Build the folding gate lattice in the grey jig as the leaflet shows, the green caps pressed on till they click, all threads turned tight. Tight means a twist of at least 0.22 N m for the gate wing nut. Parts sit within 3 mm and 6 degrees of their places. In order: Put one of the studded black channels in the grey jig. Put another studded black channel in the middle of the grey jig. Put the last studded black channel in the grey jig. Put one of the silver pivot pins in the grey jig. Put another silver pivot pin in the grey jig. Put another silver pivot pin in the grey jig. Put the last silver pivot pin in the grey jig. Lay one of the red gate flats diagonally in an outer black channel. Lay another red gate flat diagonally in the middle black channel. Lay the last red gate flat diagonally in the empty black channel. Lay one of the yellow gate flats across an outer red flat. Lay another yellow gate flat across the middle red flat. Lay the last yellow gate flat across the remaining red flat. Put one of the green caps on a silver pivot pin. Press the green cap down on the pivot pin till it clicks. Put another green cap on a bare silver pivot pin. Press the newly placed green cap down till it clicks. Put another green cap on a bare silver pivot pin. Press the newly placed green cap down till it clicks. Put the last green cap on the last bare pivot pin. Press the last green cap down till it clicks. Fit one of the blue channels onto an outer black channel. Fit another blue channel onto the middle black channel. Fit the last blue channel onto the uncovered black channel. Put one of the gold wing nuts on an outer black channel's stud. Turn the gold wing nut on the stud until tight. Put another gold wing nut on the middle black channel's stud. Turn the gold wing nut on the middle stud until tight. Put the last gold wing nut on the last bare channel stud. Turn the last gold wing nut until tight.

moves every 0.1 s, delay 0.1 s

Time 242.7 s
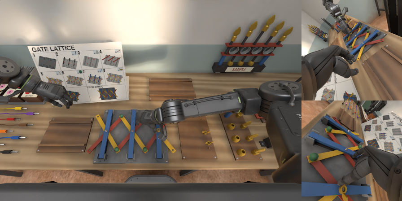C554 R497637310500600500407500537054t518493604i512583605m506536562r492534556l482533550e591573302 L412612324500600500400500500020t513477604i520444605m506444605r492466556l482467550e375550257 E500555

R507499511500496500500t495506501
R511499509501496500500t494504500
R513500506501496500500t493502500
R515500502500496500500t492500499
R515500499500496500500t491498499
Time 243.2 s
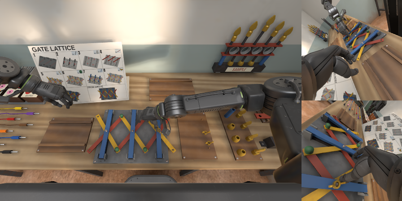C554 R499637314500600500405500532046t517501605i512583605m506536562r492534556l482533550e593570302 L412612324500600500400500500020t513477604i520444605m506444605r492466556l482467550e375550257 E500555

R515500494500496500500t493496499
R514500490500496500500t494494499
R511500487500495500500t497493499
R509500486500496500500t499491498
R505500488t501492498
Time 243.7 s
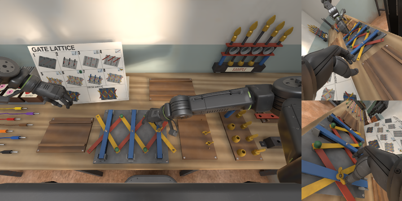C554 R504637312500600501403500526046t507500605i512583605m506536562r492534556l482533550e597568300 L412612324500600500400500500020t513477604i520444605m506444605r492466556l482467550e375550256 E500555

Rt503492498
R502500495t505494499
Rt506495500
Rt506497500
Rt506498500
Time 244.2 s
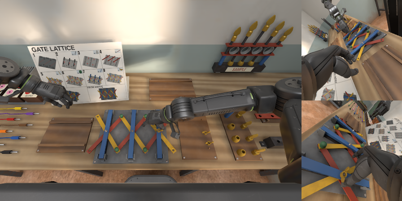C554 R505637310500600500403500524054t509493604i512583605m506536562r492534556l482533550e598568299 L412612323500600500400500500020t513477604i520444605m506444605r492466556l482467550e375550256 E500555

Rt506500500
hold
R500499496500499500500t505501501
R499499492500498500500t504502501e498498502
R496499488500497500500e497499503
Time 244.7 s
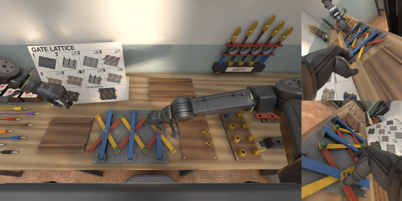C554 R505637309500600500403500524054t513493604i512583605m506536562r492534556l482533550e598568299 L412612323500600500400500500020t513477604i520444605m506444605r492466556l482467550e375550256 E500555

R493500486500497500500t503503501e494501504
R491500487500496500500t503503500 L501499499
R488500490500496500500t503504500
R487500493500496500500t503504501
R486500498500496500500
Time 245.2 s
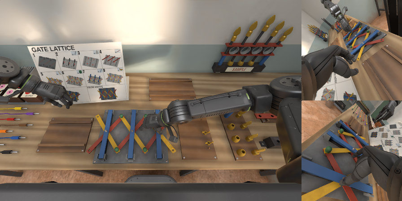C554 R502637305500600500402500519053t514494604i512583605m506536562r492534556l482533550e595568301 L412612324500600500400500500020t513477604i520444605m506444605r492466556l482467550e375550256 E500555

R486499501t502504501
R488499505501497501500t501505501
R490499508501496501500t500506501
R494500511501496500500
R497500511500496500500t497506501
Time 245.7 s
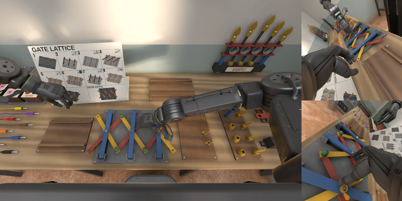C554 R497637306500600500401500514052t516494604i512583605m506536562r492534556l482533550e590568304 L412612324500600500400500500020t513477604i520444605m506444605r492466556l482467550e375550257 E500555

R501500512500496500500
R505500511500496500500t495504500
R509500510500496500500t494502500
R512499507500496500500t493501500
R514499504500496500500t493498500
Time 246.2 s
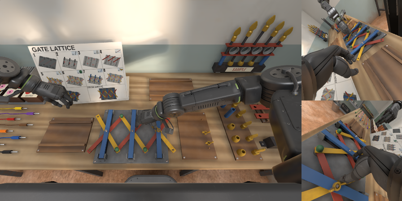C554 R498637311500600500400500509046t516501605i512583605m506536562r492534556l482533550e589564305 L412612324500600500400500500020t513477604i520444605m506444605r492466556l482467550e375550257 E500555

R515499501500496500500t493497499
R516500497500496500500t494495499
R515500492500495500500t496494498
R513500489500495500500t498492498
R511500486500496500500t500491498
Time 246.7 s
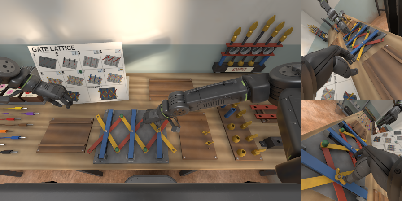C554 R503637311500600500400500503045t509502605i512583605m506536562r492534556l482533550e592561304 L412612324500600500400500500020t513477604i520444605m506444605r492466556l482467550e375550256 E500555

R507500484500496500500t502491498e504498498
R503500483500496500500t504492499e500499500
R499500482500496500500t506494499
R495500484500496500500t507497500
R492500486500496500500t507500500
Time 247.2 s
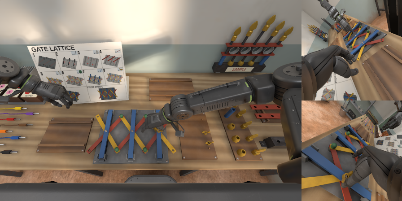C554 R504637305500600501400500497055t508492603i512583605m506536562r492534556l482533550e593560303 L412612323500600500400500500020t513477604i520444605m506444605r492466556l482467550e375550256 E500555

R489500489500496500500t506502501
R487500492500496500500t505504501
R486499497500497500500t504505502
R486499501500497501500t502506502
R488499505500496501500t502507502
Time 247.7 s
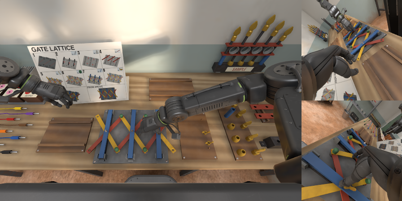C554 R499637302501600500400501492055t514492603i512583605m506536562r492534556l482533550e589561305 L412612324500600500400500500020t513477604i520444605m506444605r492466556l482467550e375550256 E500555

R490500508500496501500
R494500510500496500500t499508501
R498500512500496500500
R502500512500496500500t496505501
R505499512501496500500e497492502
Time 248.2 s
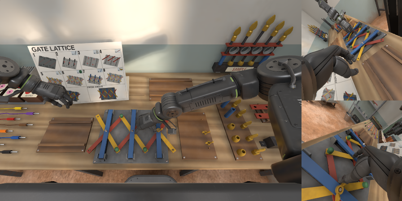C554 R497637306500600500401500487048t518498605i512583605m506536562r492534556l482533550e585559308 L412612324500600500400500500020t513477604i520444605m506444605r492466556l482467550e375550257 E500555

R509499510501496500500t495501500e502493500
R512499508501496500500t493500500e506495498
R514500504500496500500t493497499e510498496
R516500501500496500500t493495499e511500495
R516500497500495500500t495494498e511499495
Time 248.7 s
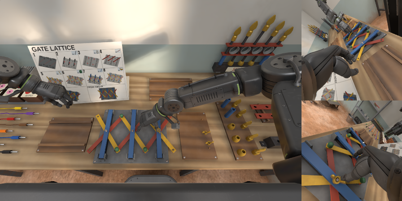C554 R500637309500600500402500482044t515503606i512583605m506536562r492534556l482533550e586557308 L412612324500600500400500500020t513477604i520444605m506444605r492466556l482467550e375550257 E500555

R516500493500495500500t496492498e510500495
R513500492t498491498e510501495
R509500493t501491498e506500497
R506500495500499500500t503492499e503502498
Rt505493499
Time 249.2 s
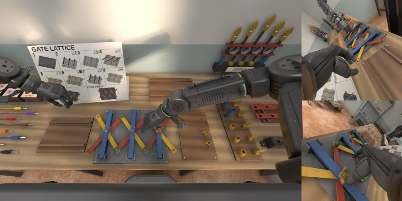C554 R504637307500600500403500477049t509498604i512583605m506536562r492534556l482533550e590556306 L412612324500600500400500500020t513477604i520444605m506444605r492466556l482467550e375550256 E500555

R502500498t505495500
Rt505497500
Rt505499500
Rt504501500
hold
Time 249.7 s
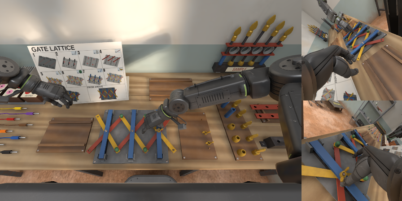C554 R504637307500600500403500476053t512493604i512583605m506536562r492534556l482533550e590557306 L412612323500600500400500500020t513477604i520444605m506444605r492466556l482467550e375550256 E500555

R502500494500499500500t503501500
R504500490500498500500t503502501
R503500486500497500500
R501499484500497500500
R497499484500497500500t504502501
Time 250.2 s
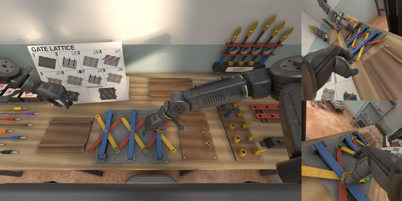C554 R505637304500600500403501474052t511495604i512583605m506536562r492534556l482533550e591557305 L412612323500600500400500500020t513477604i520444605m506444605r492466556l482467550e375550256 E500555

R494500485500496500500
R491500487500496500500t504503501
R489500490500496500500t503504501
R487499494500496501500t502505501
R486499498500496501500t502506501
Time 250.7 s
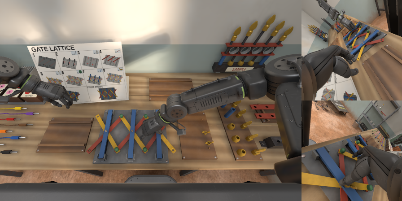C554 R502637300501600500405501469053t514494604i512583605m506536562r492534556l482533550e588557307 L412612324500600500400500500020t513477604i520444605m506444605r492466556l482467550e375550256 E500555

R487500502
R489500505500496500500
R492500508501496500500t498505501e490501504
R495500510500496500500
R499499512500496500500t496504501
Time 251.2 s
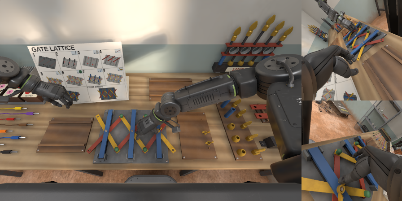C554 R497637301500600500407500464050t518497605i512583605m506536562r492534556l482533550e584559309 L412612324500600500400500500020t513477604i520444605m506444605r492466556l482467550e375550256 E500555

R503499512500496500500t495502500
R507500511500496500500
R510500509500496501500t493498499
R513500507500496500500
R515500504501495500500t494494499
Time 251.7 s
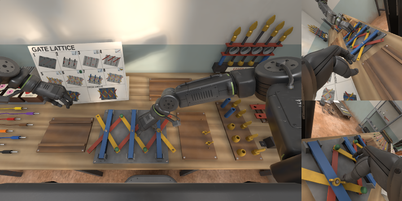C554 R499637306500600500409500460045t516502605i512583605m506536562r492534556l482533550e584560308 L412612324500600500400500500020t513477604i520444605m506444605r492466556l482467550e375550257 E500555

R516500500501495500500t495493499
R517500496500495500500t497492498
R516500492500496500500t499491498
R514500488500496500500t501492498
R510500485500496500500t503493499e505497498
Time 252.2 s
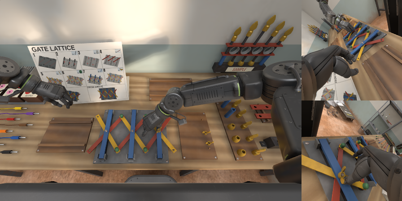C554 R504637305500600500411500454049t508498604i512583605m506536562r492534556l482533550e589561306 L412612324500600500400500500020t513477604i520444605m506444605r492466556l482467550e375550256 E500555

R507500484t505495499
R502499488500504500500t506497500
R498500493500513500500t507499500
R495499498500521500500t506501501
R494499501500525500500t505503501
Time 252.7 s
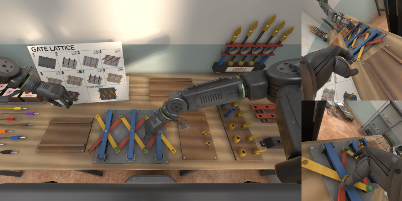C554 R505637301500600501409501458056t510491603i512583605m506536562r492534556l482533550e590559305 L412612323500600500400500500020t513477604i520444605m506444605r492466556l482467550e375550256 E500555

R494499502500527501500t505505502
R494499503500527501500t505506502
R494499503500527501500t505507502
R494499504500527501500t505508502
R494499505500528501500t506510502
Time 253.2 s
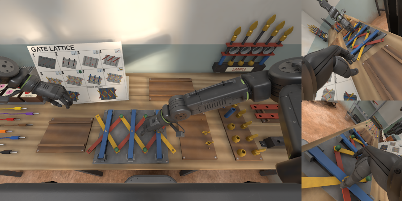C554 R503637303501600500400501491056t510491603i512583605m506536562r492534556l482533550e591558305 L412612323500600500400500500020t513477604i520444605m506444605r492466556l482467550e375550256 E500555

R494499506500529501500t506510503
R494499507501529501500t506511503
R494499508501529501500t506512503
R495500508501528500500t507515503
R495500508501528500500t508516504
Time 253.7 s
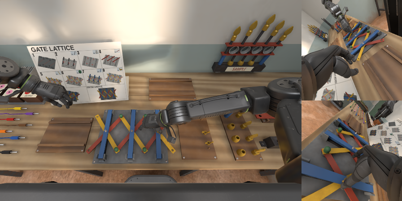C554 R501637306500600500404500527057t508490603i512583605m506536562r492534556l482533550e594569300 L412612323499600500400499500020t513477604i520444605m506444605r492466556l482467550e374550256 E500555

R495499509501528500500t508518504
R495499509501528501500t509519504e495522494
R495499507501522501500t509521504
Rt510523504
Rt510525505
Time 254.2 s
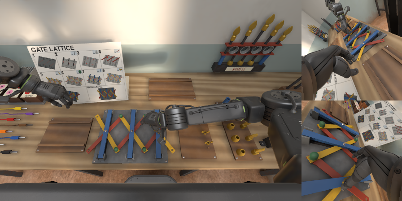C554 R501637310500600500417500555058t507488602i512583605m506536562r492534556l482533550e594578297 L412612324499600500400499500020t513477604i520444605m506444605r492466556l482467550e374550257 E500555

Rt511526504
Rt512527504
R493500501500502500500t512529504
hold
Rt513529504
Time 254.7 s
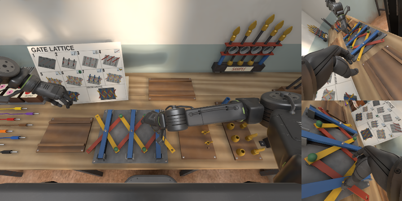C554 R501638310500600500420500560057t507490602i512583605m506536562r492534556l482533550e593579297 L412612324499600500400499500020t513477604i520444605m506444605r492466556l482467550e374550257 E500555

Rt513529504
R493499500t511521504i500498500
R498499499t507509503i500492500
R503499498t506506502i500488500
R508496497i500488500
R511493496t505506502i500488500
R511487496i500488500
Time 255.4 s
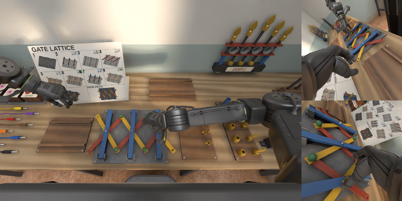C554 R503637309500600500420500560051t508490603i512571605m506536562r492534556l482533550e596579296 L412612324500600500400500500020t513477604i520444605m506444605r492466556l482467550e375550256 E500555

R510483496t502506502i500492500
R515483498t501526501i502482496m500500499r500500499l500500498
R523486498500499500500t503548492i506465484m500500498r500500497
R529491498500493500500t501499499i500499500m500500501r500500501l501500500
R530495498500486500500t500488499r500500501e528474485
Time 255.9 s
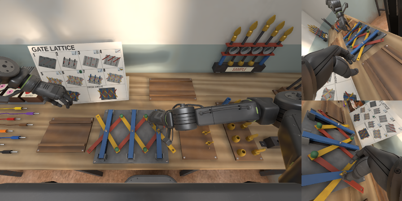C554 R508632309500600500420500560012t513516606i514546601m506536561r492534555l482533549e601575294 L412612324500600500400500500020t513477604i520444605m506444605r492466556l482467550e375550256 E500555

R530499498500480500500t499483501
R528500499500476500500t500503499
R528501499500475500500t500514500
R527501499500474500500t502526495i503480494m500500498r500500499l500500499
R527501499500475500500t500504500i500501500m500501500r500499500l500499500
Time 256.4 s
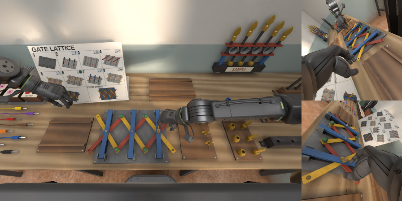C554 R519631308501600500408500538020t513514604i513557605m506536563r492534556l483533550e611565288 L412612324500600500400500500020t513477604i520444605m506444605r492466556l482467550e375550257 E500555

R527501500500475500500t500503499i500499500r500499500
R527501499500475500500t499494502i498511503r500500501
R528501500500475500500r500501500
R527501499500474501500l500501500
R527500498500474501500m500499500
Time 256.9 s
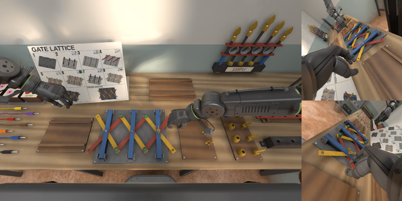C554 R530632308501600500400501505012t513522604i513556605m506537563r492533556l482532550e615555285 L412612324500600500400500500020t513477604i520444605m506444605r492466556l482467550e375550257 E500555

R526500498500473501500
R526501498500473501500
R527501498500474500500
R527501498500474500500
R527501498500474500500e500500500
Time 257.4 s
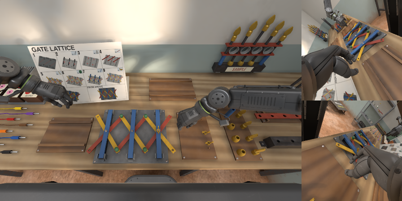C554 R540633308500600501404500470012t513521605i513557605m506536563r492534555l482533550e618556282 L412612324500600500400500500020t513477604i520444605m506444605r492466556l482467550e375550257 E500555

R527501498500474500500e499498502
R527502499500474500500
R527502499500474500500
R527501499500474500500
R527501498500474499500
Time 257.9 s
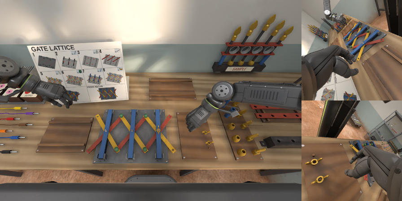C554 R551633307500600501421500439012t513521605i513557605m506536563r492534555l482533550e618556281 L412612324500600500400500500020t513477604i520444605m506444605r492466556l482467550e375550256 E500555

R530503498500478499500
R534505498500484499500
R533508498
R528511498
R519510498500498500500
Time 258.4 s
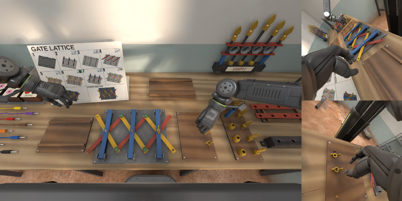C554 R561634307500600501439500421012t513521605i513557605m506536563r492534555l482533550e619556280 L412612324500600500400500500020t513477604i520444605m506444605r492466556l482467550e375550256 E500555

hold
hold
hold
hold
R500506500e496499506
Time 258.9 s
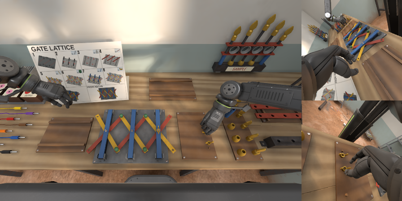C554 R567637307500600500441500419012t513521605i513557605m506536563r492534555l482533550e620557278 L412612324500600500400500500020t513477604i520444605m506444605r492466556l482467550e375550256 E500555

R500512500
R500518501
R500521500
R500516499
R500509499
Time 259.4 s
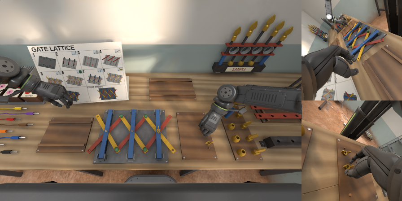C554 R567643307500600500441500419012t513521605i513557605m506536563r492534555l482533550e618559280 L412612324500600500400500500020t513477604i520444605m506444605r492466556l482467550e375550256 E500555

hold
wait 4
R499500499
Ri500501500
hold
hold
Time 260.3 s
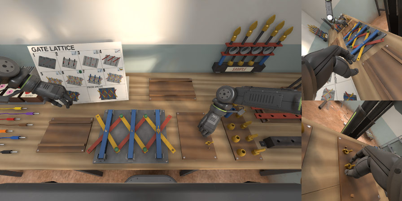C554 R567644307500600500441500419012t513521605i513556605m506536563r492534555l482533550e618560281 L412612324500600500400500500020t513477604i520444605m506444605r492466556l482467550e375550257 E500555

hold
Rt500506500i500496500
hold
Ri500495500
Rt499506500i500495500
Ri500495500
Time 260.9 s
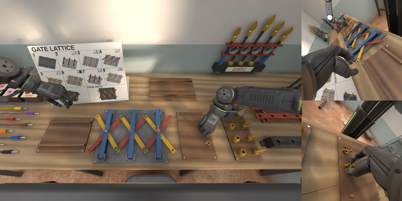C554 R567644307500600500441500419006t513526605i513553606m506536563r492534555l482533550e618560281 L412612324500600500400500500020t513477604i520444605m506444605r492466556l482467550e375550257 E500555

Rt500502499i500498499
Rt500507498i501493498m500500499r500500499l500500499
Rt501512496i502489496m500500497r500500497l500500498
Rt501514495i502486495
Rm500500497l501500498
R500494499t501515495m500500497r500500498l501501498
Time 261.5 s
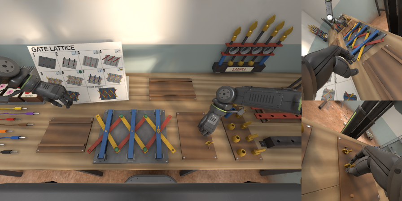C554 R567644307500600500441500419004t513527605i513551605m506536561r492534554l482533549e618560281 L412612324500600500400500500020t513477604i520444605m506444605r492466556l482467550e375550257 E500555

R499482499r500500498
R489472499t502514495m500500497r500500498l500500498
R472467499
R455471499499501500500m500500497r500500498l500500498e487492519
R442479499e477496530
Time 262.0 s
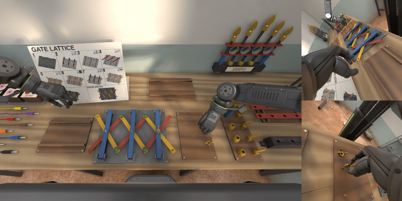C554 R563638307500600501441500419003t513528604i513551605m506537557r492534551l482534546e618557281 L412612324500600500400500500020t513477604i520444605m506444605r492466556l482467550e375550257 E500555

R435488499499502500500e470498536
R431493499500503500500m500501498r500501498l500501498
R430495498
R429496498500503501500
R429496498500503501500e454506535
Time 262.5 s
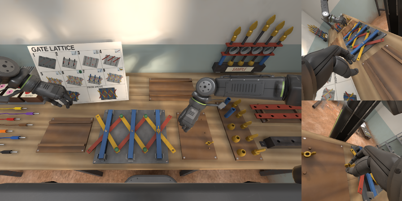C554 R542633307501600500439500421003t513528604i513551605m506537554r492534548l482534544e608557293 L412612324500600500400500500020t513477604i520444605m506444605r492466556l482467550e375550256 E500555

R429496498500503501500i502486495r499501499e449505534
R429496499500503501500e448503531
R429496499500503501500e445504528
R430496499501503501500e444505524
R431496499e441504521
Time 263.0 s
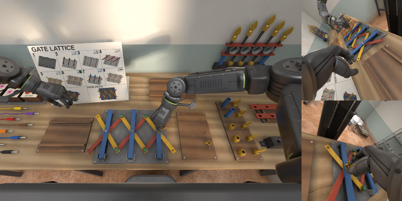C554 R512631307501600499436500423004t513528604i513551605m506538553r491536547l482535543e588558306 L412612324500600500400500500020t513477604i520444605m506444605r492466556l482467550e375550256 E500555

R434497499e444505516
R440498499500501501500e446506512
R451502499
R465507499
R478508499
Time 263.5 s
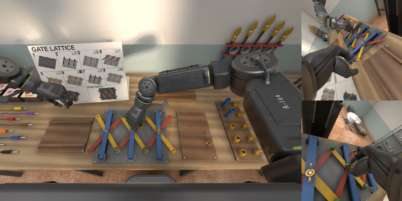C554 R487630307501600499435500424004t513528604i513551605m506538553r491536547l482535543e567560313 L412612324500600500400500500020t513477604i520444605m506444605r492466556l482467550e375550256 E500555

R489506499
R495503499
hold
hold
hold
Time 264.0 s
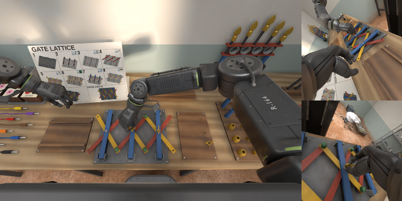C554 R481633307501600499435500424004t513528604i513551605m506538553r491536547l482535543e562563313 L412612324500600500400500500020t513477604i520444605m506444605r492466556l482467550e375550256 E500555

hold
hold
hold
R502499499
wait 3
R502502498
R502505498
R502507498
R501507499
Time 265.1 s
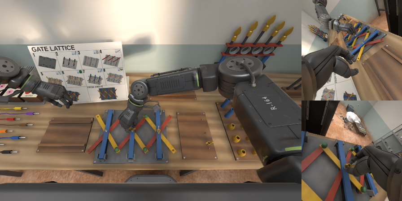C554 R481634307500600500435500424004t513528604i513551605m506538553r491536547l482535543e562563313 L412612324500600500400500500020t513477604i520444605m506444605r492466556l482467550e375550256 E500555

R501507499
R501506499
R501504499
hold
hold
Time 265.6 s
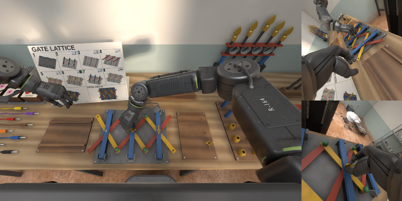C554 R481636307500600500435500424003t513528604i513551605m506538553r491536547l482535543e562565313 L412612324500600500400500500020t513477604i520444605m506444605r492466556l482467550e375550256 E500555

hold
hold
R501497499t500507498i501493498
R501495499t501500500i500499500
R501491499t500499500i500501500
R500487498t500498500i500501500
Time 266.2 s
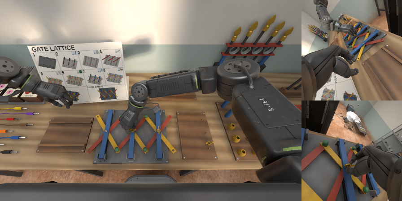C554 R481636307500600500435500424005t513527605i513552606m506538553r491536547l482535543e562565313 L412612323500600500400500500020t513477604i520444605m506444605r492466556l482467550e375550256 E500555

R497486495500503500500t500498500i500502500
R494487492500506500500t500494500i500506500m500500502r500500501l500500501e499488502
R494490492500509501500t500489500i500511500m500498504r500499503l500499503
R495494494500510501500t500485500i500515500m500499506r501497504l501498504
R497497496500510501500t500482500i500517500m499500505r500499505l501499504
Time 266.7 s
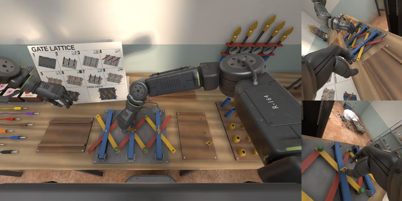C554 R480631306500600500431500428013t513522604i513558606m506537555r491535548l482535544e562561313 L412612324500600500400500500020t513477604i520444605m506444605r492466556l482467550e375550256 E500555

R498499497500510500500t500481500i500518500m499500505l500500503
R498501498501510500500t500484500i500515500r500500502l500500503
R498503498501510500500r500500502l500500501
R497507498500510501500l500500501
R496510498500510501500r500500502l500500501
